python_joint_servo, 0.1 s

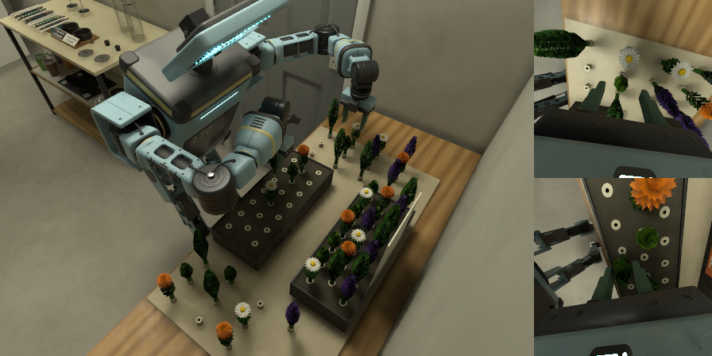R joints 116 7 -85 112 -86 94 15, 340 38 174, 0 -1 -100, 100 1 0, 32. L joints 110 69 -79 111 91 -98 -48, 449 372 172, 0 0 -100, 100 0 0, 60. Torso joints 429. Base. Camera 827 -622 1014, -41 52 -75, 79 61 -1
right.servo_j([2.031, 0.127, -1.485, 1.952, -1.495, 1.647, 0.254])
right.gripper.move(0.032)
left.servo_j([1.927, 1.206, -1.379, 1.939, 1.597, -1.704, -0.836])
left.gripper.move(0.060)
torso.move(0.429)
base.move(0.000, 0.000, 0.000)

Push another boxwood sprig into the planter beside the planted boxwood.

right.servo_j([2.029, 0.126, -1.486, 1.951, -1.497, 1.645, 0.252])
right.gripper.move(0.030)
left.servo_j([1.848, 1.259, -1.401, 1.889, 1.540, -1.619, -0.943])
